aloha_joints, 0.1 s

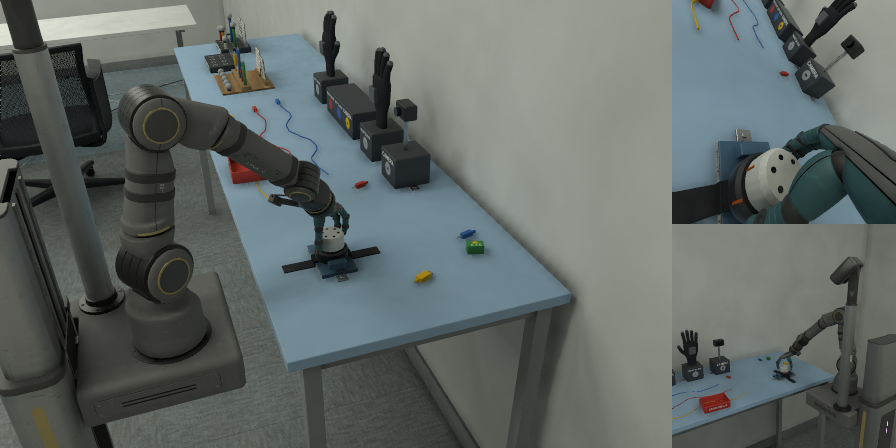R joints -32 3 -19 130 52 21 -71, 419 149 58, -1 -1 -100, 76 65 -1, 70, tips 13 -2 104, 18 80 105, 4 81 105. Torso joints 513. Base. Camera 96 -962 795, 25 82 -52, 95 -31 -4
[-0.567, 0.049, -0.328, 2.274, 0.899, 0.365, -1.238, 0.87, 0.013, -0.002, 0.104, 0.018, 0.080, 0.105, 0.004, 0.081, 0.105, 0.513, 0.000, 0.000, 0.000]

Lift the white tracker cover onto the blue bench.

[-0.653, 0.011, -0.324, 2.314, 0.391, 0.198, -0.479, 0.87, 0.012, -0.003, 0.104, 0.018, 0.080, 0.105, 0.004, 0.081, 0.105, 0.513, 0.000, 0.000, 0.000]
